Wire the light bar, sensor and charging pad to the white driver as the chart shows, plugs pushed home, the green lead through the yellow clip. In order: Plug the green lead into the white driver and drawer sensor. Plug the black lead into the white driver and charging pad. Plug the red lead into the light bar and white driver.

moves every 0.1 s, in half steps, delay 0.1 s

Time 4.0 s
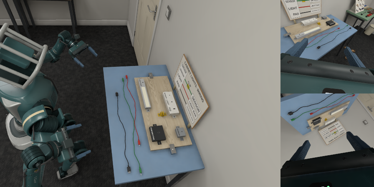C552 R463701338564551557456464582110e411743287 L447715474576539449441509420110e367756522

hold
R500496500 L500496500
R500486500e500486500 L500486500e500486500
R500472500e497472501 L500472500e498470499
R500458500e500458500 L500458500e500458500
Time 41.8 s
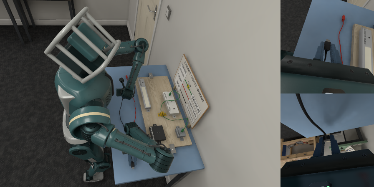C552 R523769332513573433598500519019e544687314 L501765461486571569598500520019e523681482

R536454532536500507500e454464419 L588442485464502493500
R541456538536502507500e453478429 L593446485467500492500
R542460540534502506500 L593448483466500494500
R547466544536500507500 L596450482464500493500
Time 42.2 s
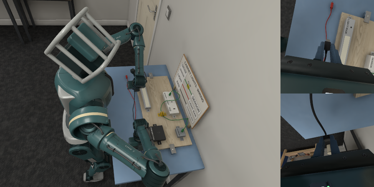C552 R532757340508591458598500519018e536677297 L522750457490589545598501520018e514667496

R546472548536500507500 L596454480465500491500e475486528
R547474552536500507500 L601460477465500491500e485494516
R548480555536500507500 L603472471464500493500e495508509
R547486557536502507500 L604482467464500493500e507520498
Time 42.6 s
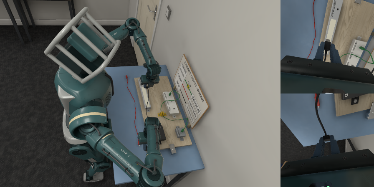C552 R542751351503599483598500519018e530674291 L543741452495598520598501520018e509664502

R546490560536502505500 L606492464465502491500e516526488
R544494562536500505500 L604498461465502491500e523532480
R543496564536500507500 L607500460465500491500e527536473
R543502564536500507500 L604504461465500491500
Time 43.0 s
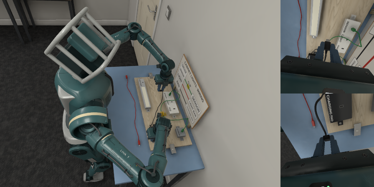C552 R552749364498599510598500519018e530675290 L566739444500600494598501519018e512669500

R543504564536500505500 L605506459464500493500
R540512559536502507500 L596522461464500493500
R537524556536502507500 L584548465465500491500
R529540547536500507500 L561576473465498491500
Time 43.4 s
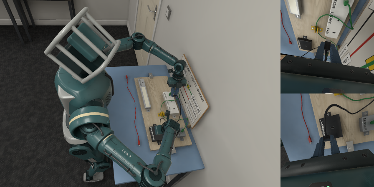C552 R561751377493593536598501519018e533680293 L588742436505594467598501518018e519679491

R519554533536500505500e499550502 L531596480464498493500e499586483
R508556521534500504500e491550495 L510594486466500494500e487578496
R499544510530500505500 L502574492471500493500e485566500
R496528505522502505500 L499548496478500495500
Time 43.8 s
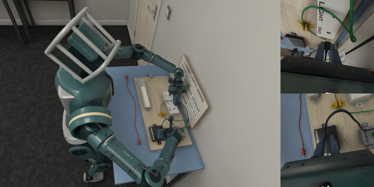C552 R565760384489582556598500519018e533690294 L595758432509584447598501519018e520696486

R497512501
R500504500502500501500 L499504497498500499500
hold
hold
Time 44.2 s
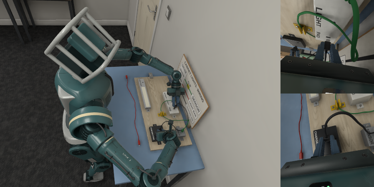C552 R565763385488576564598500519018e531695293 L595764432512578439598500519018e518703486

R498500499
hold
R499506497 L497504501
R499510497 L499508502498498499500
R501512498 L499510502
